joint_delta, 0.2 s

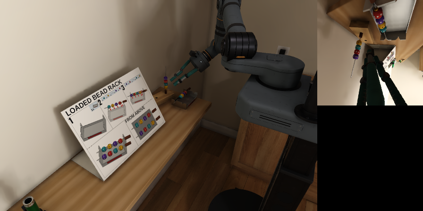R joints -10 71 63 106 43 70 -66, 542 -96 121, 53 62 -58, -71 -4 -70, 24. Torso joints 888. Base. Camera 17 854 724, 45 -68 -57, -84 -54 -2

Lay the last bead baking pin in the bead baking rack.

R531526588482522633382500
